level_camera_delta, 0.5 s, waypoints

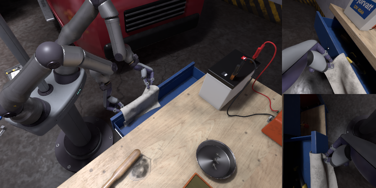R -114 841 517, 81 50 -30, -58 74 -35, 0, tips 16 38 138, 23 55 138, 5 33 81, -11 28 71. L 40 820 670, 18 56 -81, -85 -32 -41, 0, tips 17 -39 138, 23 -55 138, 6 -33 84, -11 -28 70. Camera 1654, -1 80 60, 100 2 0

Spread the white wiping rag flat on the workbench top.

R500390500489491503500t502521493i498481491m500500498r500500500 L510420480497485492501t501479493i498517492m500501495r500500499
